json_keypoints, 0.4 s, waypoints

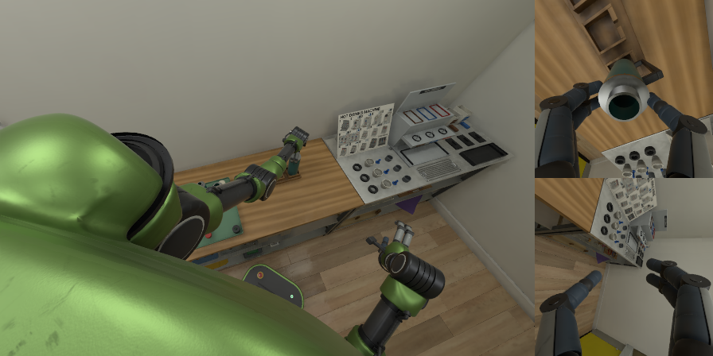R 460 -255 382, 89 -9 -45, 45 -4 89, 62, tips 0 -40 146, 12 39 147, -12 39 147. L 751 234 191, 0 0 -100, 97 24 0, 56, tips 0 38 145, 12 -35 146, -12 -34 146. Base. Head 31 58. Camera 95 35 1008, 46 27 -85, 51 -86 0
{"right": {"points": [353.5, -244.3, 436.7, 441.6, -252.9, 346.0, 478.4, -256.2, 418.9], "thumb": [0.0, -39.9, 145.6], "index": [11.5, 38.9, 146.7], "middle": [-11.5, 38.9, 146.7]}, "left": {"points": [751.7, 233.4, 311.0, 787.8, 242.7, 190.8, 714.5, 224.6, 191.1], "thumb": [0.0, 37.7, 145.2], "index": [11.5, -35.4, 146.4], "middle": [-11.5, -34.5, 146.2]}, "base": [0.0, 0.0, 0.000], "head": [0.533, 1.005]}

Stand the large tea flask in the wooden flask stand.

{"right": {"points": [353.0, -244.4, 436.8, 441.1, -252.9, 345.9, 478.1, -256.4, 419.3], "thumb": [0.0, -40.2, 145.7], "index": [11.5, 39.3, 146.7], "middle": [-11.5, 39.3, 146.7]}, "left": {"points": [751.1, 232.5, 305.1, 780.3, 240.2, 185.0, 721.2, 225.6, 185.1], "thumb": [0.0, 15.3, 140.9], "index": [11.5, -17.2, 142.5], "middle": [-11.5, -15.9, 141.5]}, "head": [0.531, 1.005]}
